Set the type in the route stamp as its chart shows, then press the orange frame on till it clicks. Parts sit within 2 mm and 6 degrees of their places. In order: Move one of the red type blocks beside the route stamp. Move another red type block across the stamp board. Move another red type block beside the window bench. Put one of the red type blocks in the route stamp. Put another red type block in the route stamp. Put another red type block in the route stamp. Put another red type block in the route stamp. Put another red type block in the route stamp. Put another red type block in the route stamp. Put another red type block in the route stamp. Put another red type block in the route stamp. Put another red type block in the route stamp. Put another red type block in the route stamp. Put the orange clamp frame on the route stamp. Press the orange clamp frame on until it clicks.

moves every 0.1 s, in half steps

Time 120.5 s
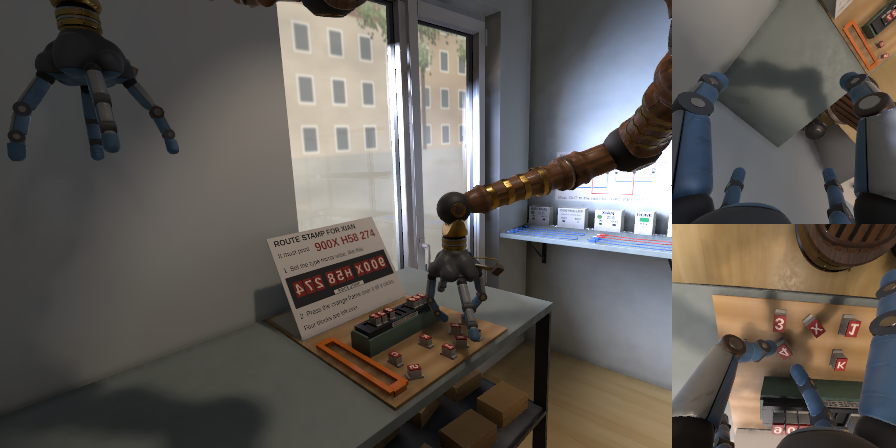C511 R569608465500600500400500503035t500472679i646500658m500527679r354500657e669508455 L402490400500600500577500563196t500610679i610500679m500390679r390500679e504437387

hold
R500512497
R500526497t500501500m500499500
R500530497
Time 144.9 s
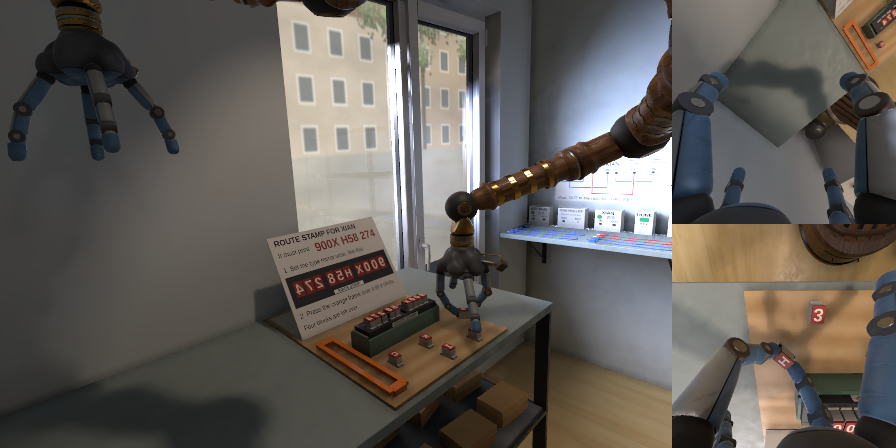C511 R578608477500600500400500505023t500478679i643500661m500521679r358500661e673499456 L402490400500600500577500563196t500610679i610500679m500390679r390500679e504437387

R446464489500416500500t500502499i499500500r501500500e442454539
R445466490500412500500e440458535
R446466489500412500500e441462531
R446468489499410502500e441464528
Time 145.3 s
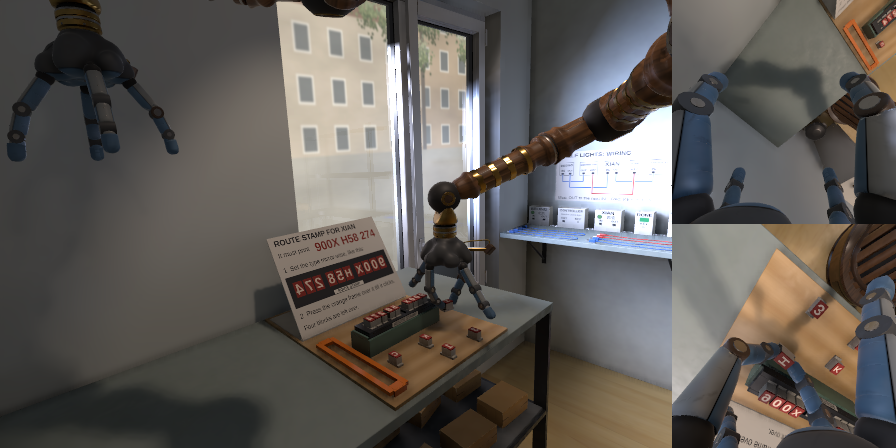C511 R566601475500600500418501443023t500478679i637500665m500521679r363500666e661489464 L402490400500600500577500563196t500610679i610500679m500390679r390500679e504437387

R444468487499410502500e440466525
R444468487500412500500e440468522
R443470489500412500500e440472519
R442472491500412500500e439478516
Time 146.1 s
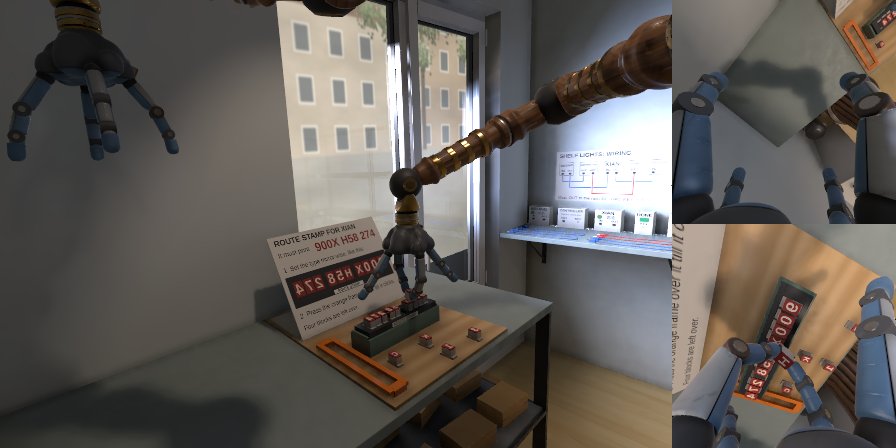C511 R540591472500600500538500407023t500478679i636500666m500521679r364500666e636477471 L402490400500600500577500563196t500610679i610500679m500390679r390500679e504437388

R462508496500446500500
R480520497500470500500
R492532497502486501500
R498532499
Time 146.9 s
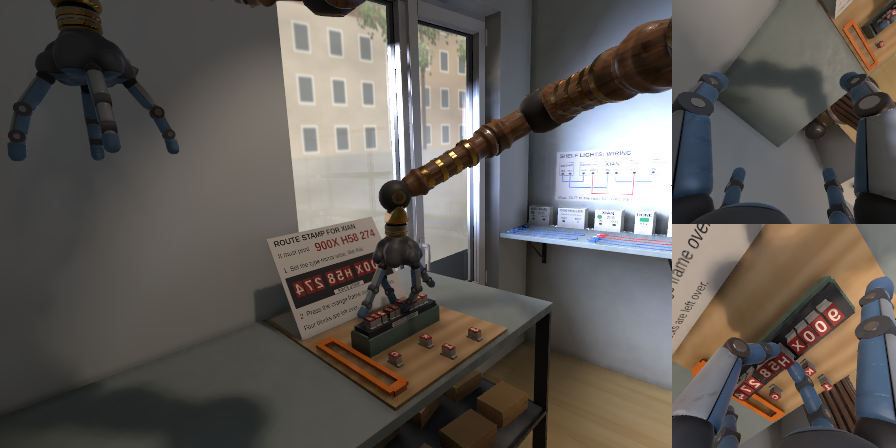C511 R535599472500600500562500422023t500478679i636500666m500521679r364500666e629482472 L402490400500600500577500563196t500610679i610500679m500390679r390500679e504436388

R500498497500500500500
hold
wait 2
R500500497
R500502497
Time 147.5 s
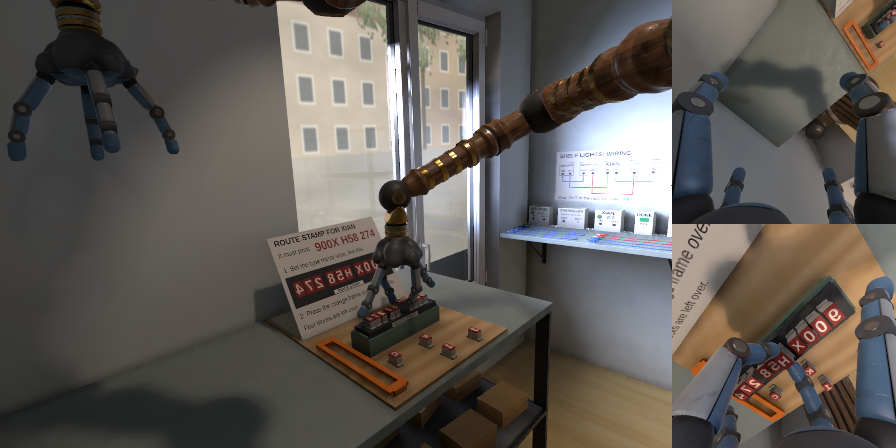C511 R535599472500600500562500422023t500478679i636500666m500521679r364500666e629482472 L402490400500600500577500563196t500610679i610500679m500390679r390500679e504436388

R501504496
hold
R500502497
R500504497
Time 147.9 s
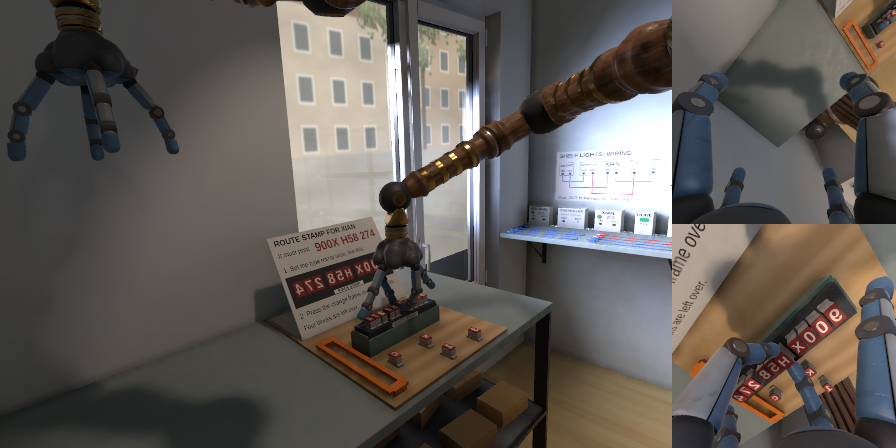C511 R535600472500600500562500422023t500478679i636500666m500521679r364500666e629482471 L402490400500600500577500563196t500610679i610500679m500390679r390500679e504436388

R500506497
R500506497
hold
hold
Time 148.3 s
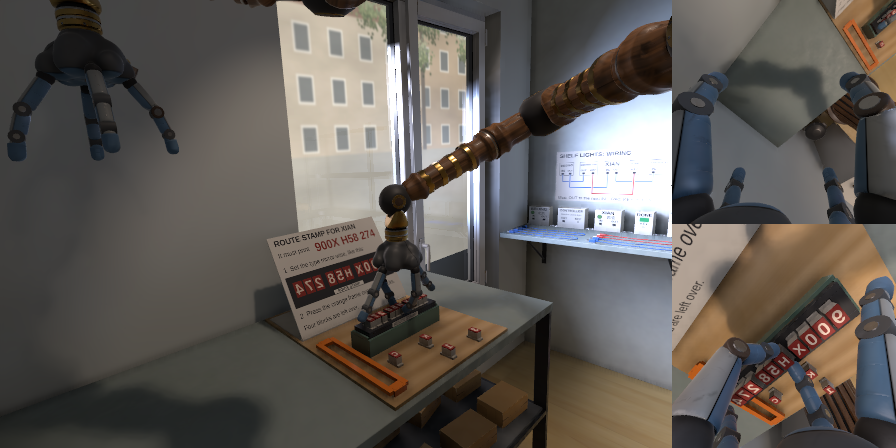C511 R535601472500600500562500422023t500478679i636500666m500521679r364500666e628484471 L402490400500600500577500563196t500610679i610500679m500390679r390500679e504436388

hold
Rt500501500i503500498m500499500r497500498
Rt500501500i501500500m500499500r499500500
R500500497t500499500m500501500
Rt500498500m500502500
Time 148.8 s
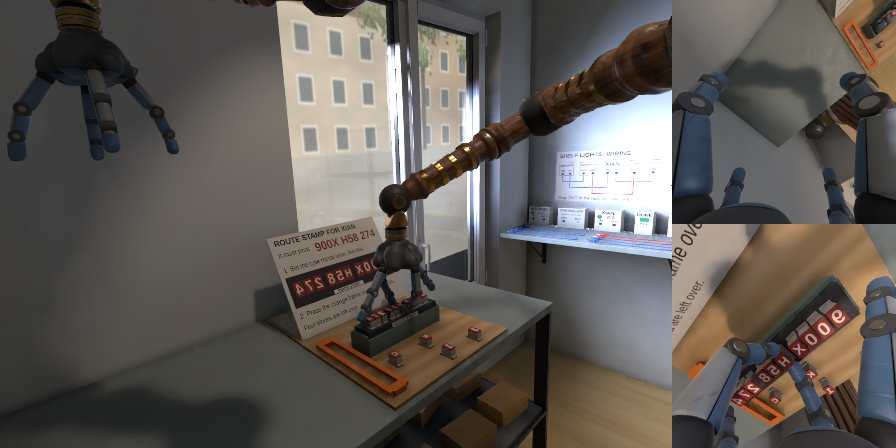C511 R535601472500600500562500422024t500478679i636500666m500521679r364500666e628484471 L402490400500600500577500563196t500610679i610500679m500390679r390500679e504436388

Rt500497500i498500502m500503500r502500502
Ri497500503r503500503
Rt500499500i504500497m500503500r495500497
Ri508500494r492500493
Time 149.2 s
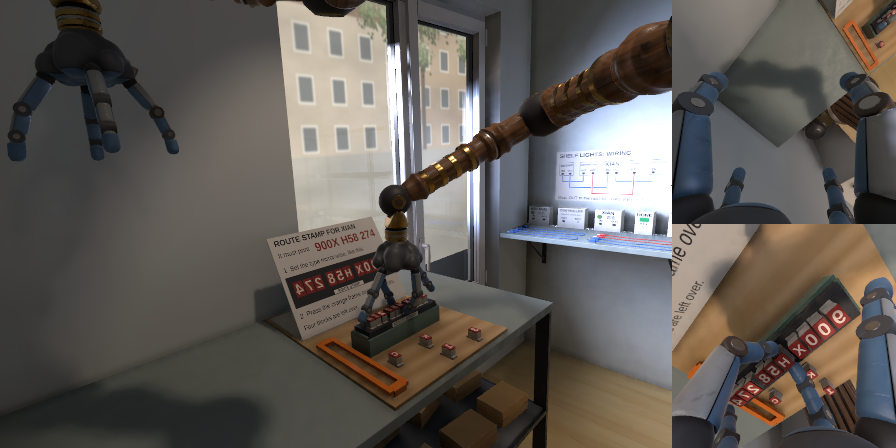C511 R535601472500600500562500422029t500475679i635500667m500524679r365500667e628484471 L402490400500600500577500563196t500610679i610500679m500390679r390500679e504436388

R501486496t500497500i509500492m500504500r493500494
R501466496500502500500i507500494r493500494
R495452494500516500500t500498500e498472503
R489444489500538500500i502500498
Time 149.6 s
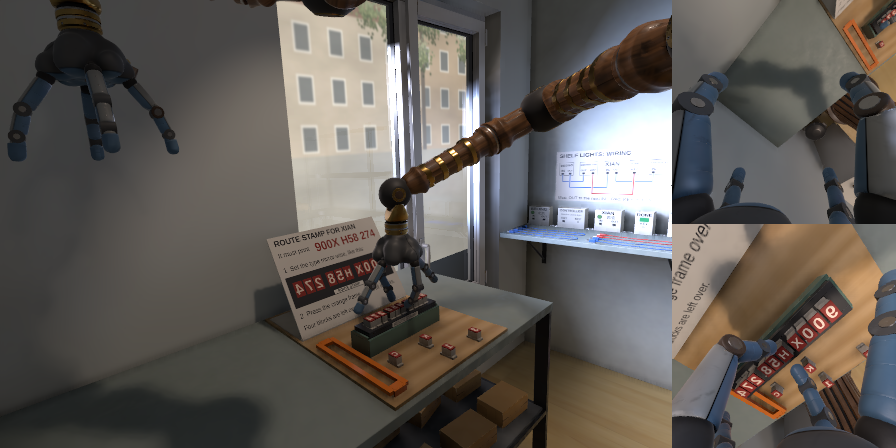C511 R534596471500600500558500419036t500472679i646500658m500528679r356500659e629480472 L402490400500600500577500563196t500610679i610500679m500390679r390500679e504436388

R485452486500546500500
R489472489500540500500i501500499r499500499
R492490491498526499500i504500496
hold
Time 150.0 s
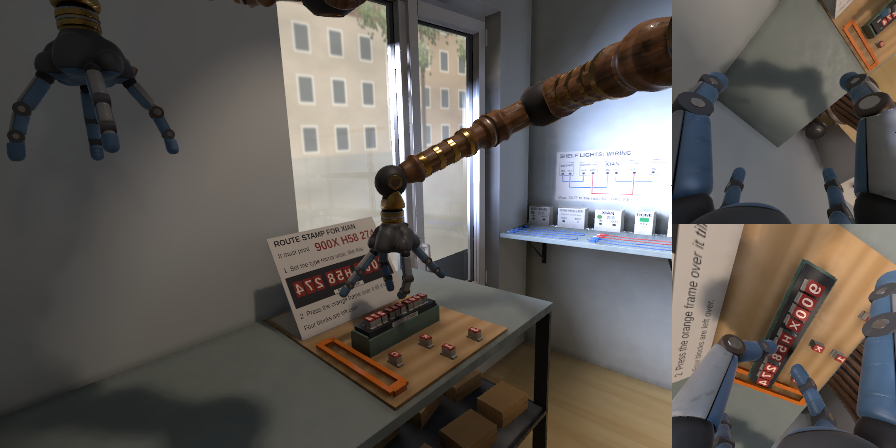C511 R532589469500600500533500406036t500472679i643500660m500528679r354500658e629478472 L402490400500600500577500563196t500610679i610500679m500390679r390500679e504437387

Ri504500497
Ri504500496
Ri502500498
Rt500496501i499500501m500504501r502500501
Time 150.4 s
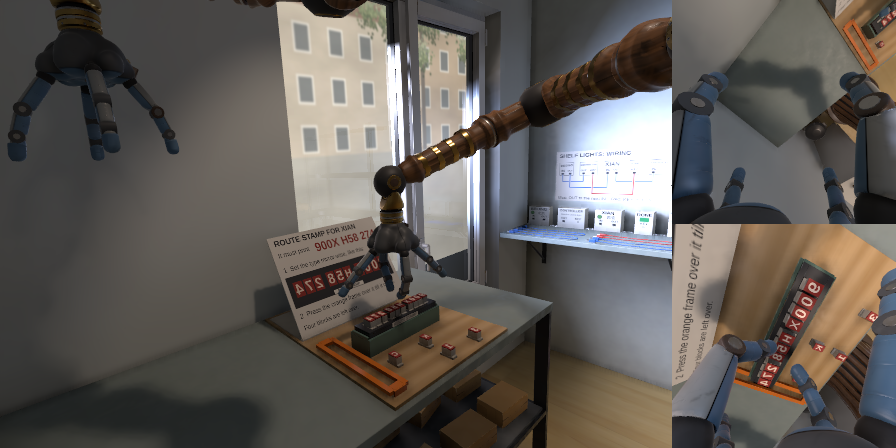C511 R532589469500600499532500405036t500472679i646500657m500528679r354500658e628478472 L402490400500600500577500563196t500610679i610500679m500390679r390500679e504437388

Rt500476507i490500509m500523506r510500508
Rt500450507i477500516m500552506r522500515
Rt500437500i469500518m500569499r530500517
Rt500446493i473500513m500557493r526500513
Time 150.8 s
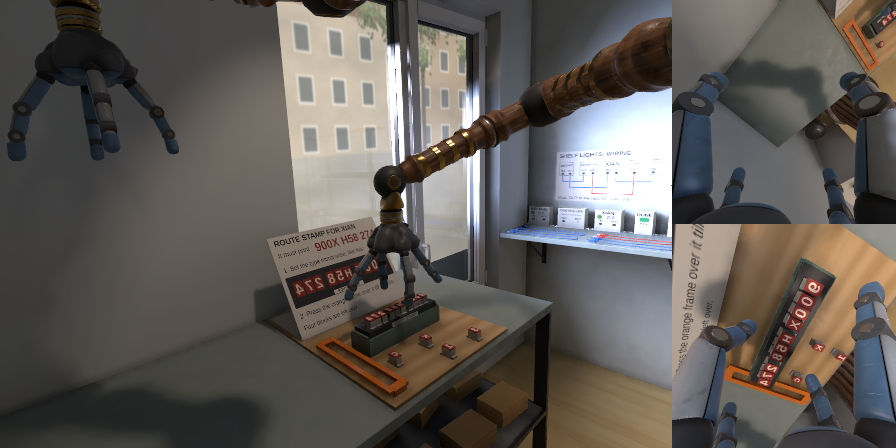C511 R532589469500600499532499405135t500422686i625500674m500577686r375500672e628478472 L402490400500600500577500563196t500610679i610500679m500390679r390500679e504437387

hold
Rt500486496
hold
hold
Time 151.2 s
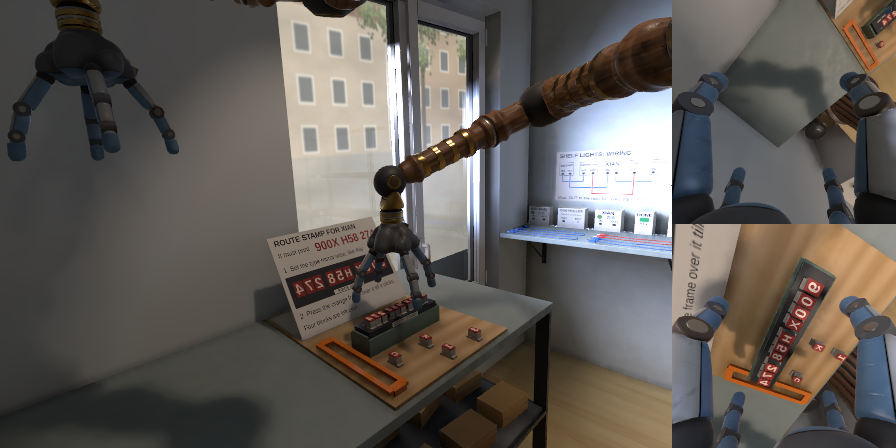C511 R532589469500600499532500405195t500390679i609500679m500609679r390500678e628478472 L402490400500600500577500563196t500610679i610500679m500390679r390500679e504437387

Rm500501500
R493494492500510500500t500511500i494500500m500494500r507500500
R482484484500528500500t500513500i489500500m500488500r512500500e482498501
R468484473501548498500t500511500i488500500m500488500r512500500e462500501
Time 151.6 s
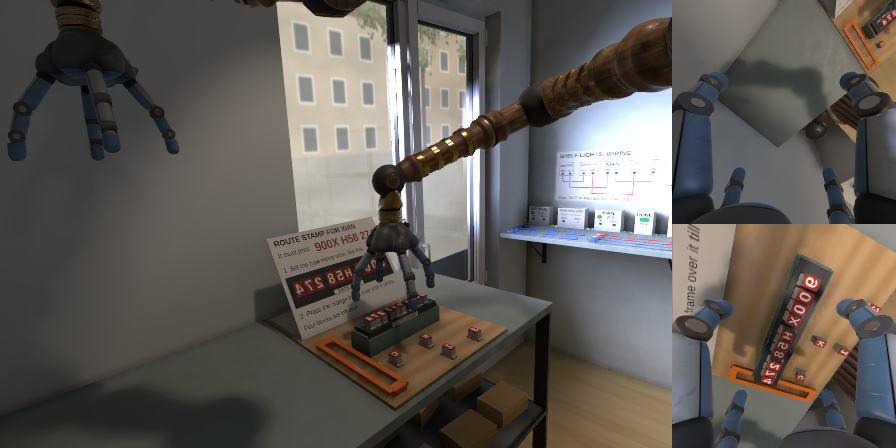C511 R530588468500600499523499403183t500399679i603500679m500602679r398500679e627478472 L402490400500600500577500563196t500610679i610500679m500390679r390500679e504437387

R455490463501566498500t500507500i489500500m500489500r512500500e454510500
R450498457500576500500t500505500i489500500m500489500r512500500e448522498
R449500455500580500500t500504500i488500500m500489500r512500500e450526497
R446500456500582500500t500506500i488500500m500489500r511500500e444526495
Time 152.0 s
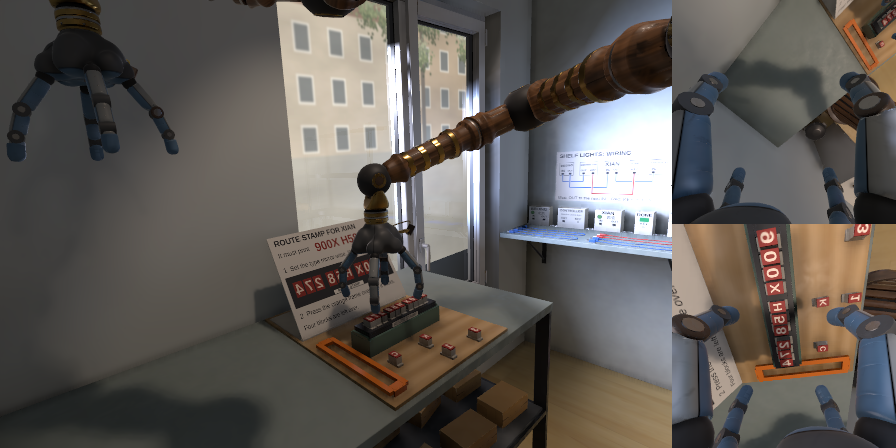C511 R520587460500600499468499405160t500408679i588500679m500588679r413500679e617480472 L402490400500600500577500563196t500610679i610500679m500390679r390500679e504436388

R447502454501584498500t500507500i495500500m500496500r505500500
R447502454501584498500t500508500i496500500m500495500r504500500
R445502453502584501500t500506500i499500500m500499500r501500500e443530489
R445504453502584501500t500497500i496500500m500496500r504500500e440528486
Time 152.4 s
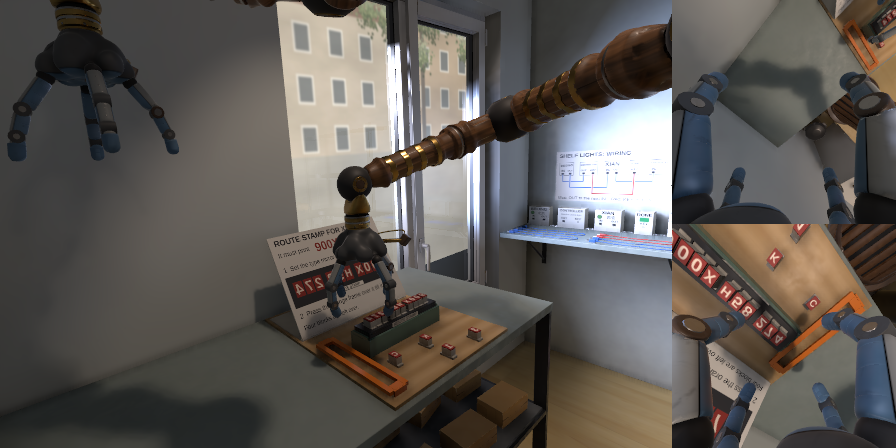C511 R508588451500600500418500443145t500417679i581500679m500581679r419500679e606486470 L402490400500600500577500563196t500610679i610500679m500390679r390500679e504437388

R444504455500584500500t500499500i499500500m500499500r501500500e441526485
R447506457500580500500t500504499i499500500m500499500
R456512461500568500500t500504499i498500500m500498500r502500500
R469524471502550501500t500502500i499500500m500499500r499500500
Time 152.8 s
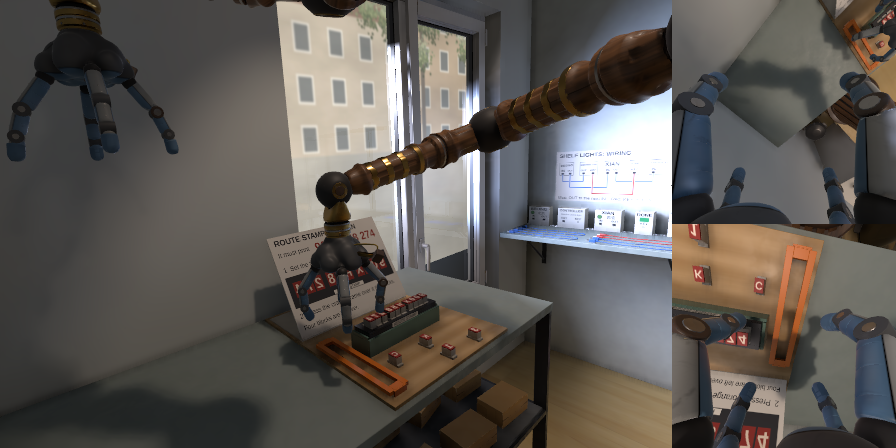C511 R497590442501600500400501499141t500419679i580500679m500580679r421500679e594492467 L402490400500600500577500563196t500610679i610500679m500390679r390500679e504437388

R485542483502526501500t500502500i501500500m500500499r499500500
R498556493500508503500i501500500m500501500r499500500e489534489
R501556498499502502500e490528490
R501542498e492524491
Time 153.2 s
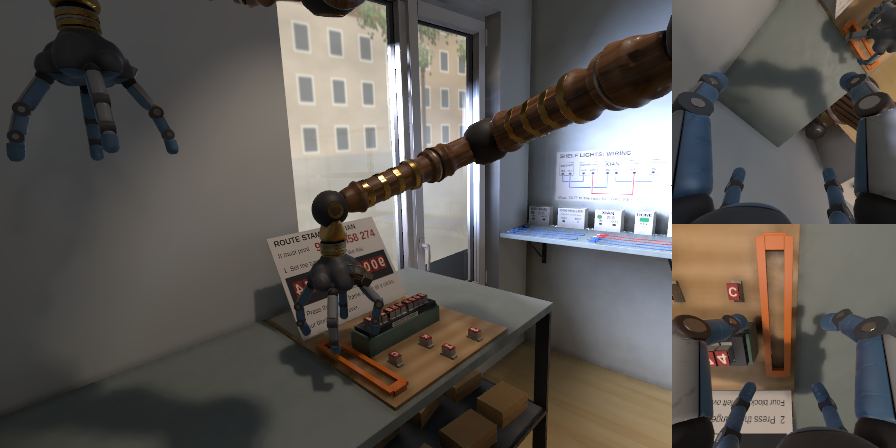C511 R494601440501600500401501512140t500420679i580500679m500580679r420500679e591499464 L402490400500600500577500563196t500610679i610500679m500390679r390500679e504436388

R501520496
R501504498
hold
hold
hold
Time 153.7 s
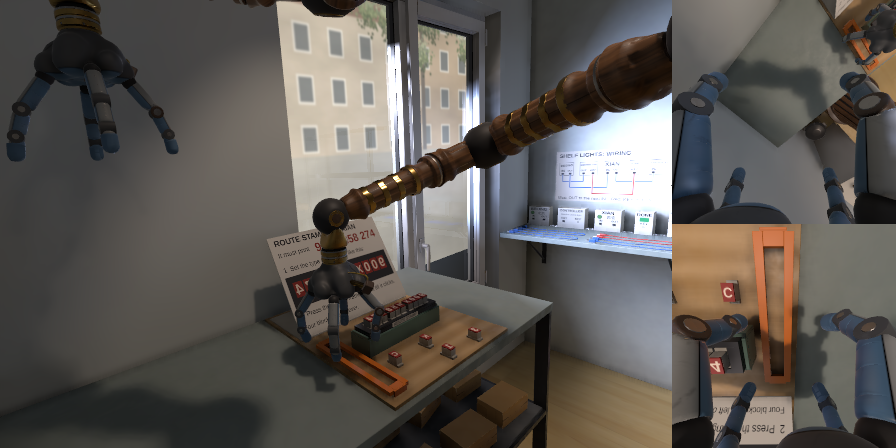C511 R494604440500600499401500511140t500420679i580500679m500580679r420500679e591500464 L402490400500600500577500563196t500610679i610500679m500390679r390500679e504437388

hold
hold
R501498498
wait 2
R501516498
R501536498
R501546498
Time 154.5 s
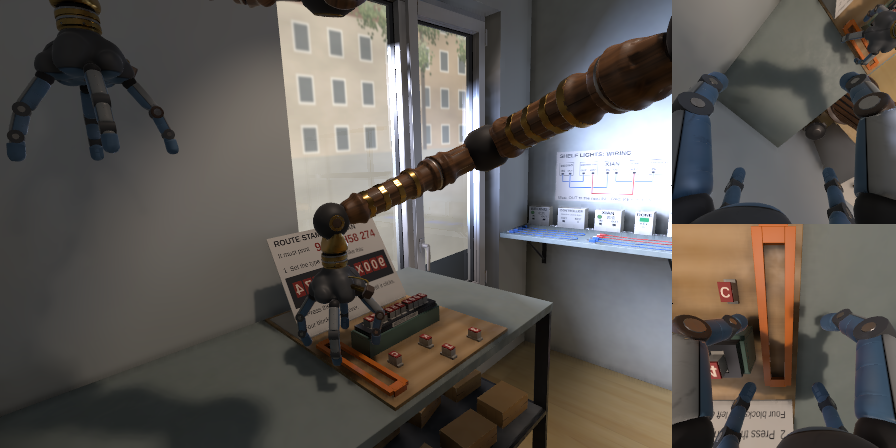C511 R495608440500600499401500511140t500420679i580500679m500580679r420500679e591503463 L402490400500600500577500563196t500610679i610500679m500390679r390500679e504437388

R500546497502500501500
R500536497
R501524496t500502500i497500500m500497500r503500500
R501510496i498500500e491504495
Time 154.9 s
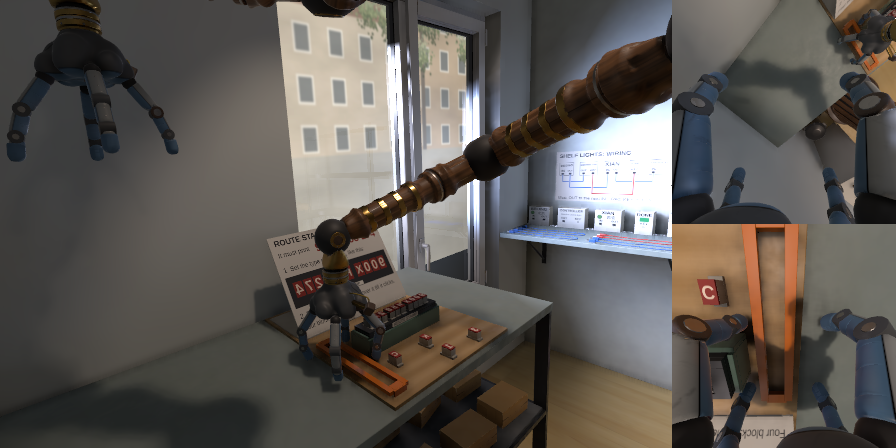C511 R494616440500600500401500511139t500421679i579500679m500580679r421500679e590508461 L402490400500600500577500563196t500610679i610500679m500390679r390500679e504437388

R499502494t500505500i492500500m500493500r508500500
R496498495i496500500m500496500r504500500
R498498493t500506500i494500500m500493500r505500500
R496498492i495500500r505500500
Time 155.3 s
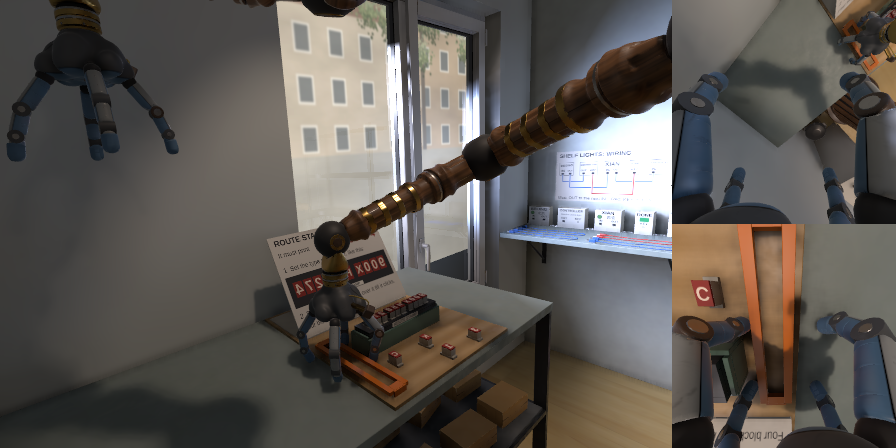C511 R494616439500600500401500511127t500426679i573500679m500574679r427500679e589508461 L402490400500600500577500563196t500610679i610500679m500390679r390500679e504436388

R496498492t500506500i493500500m500493500r507500500
R496498492t500510500
R496498492t500512500i493500500m500493500r507500500
R496498492t500510500m500490500
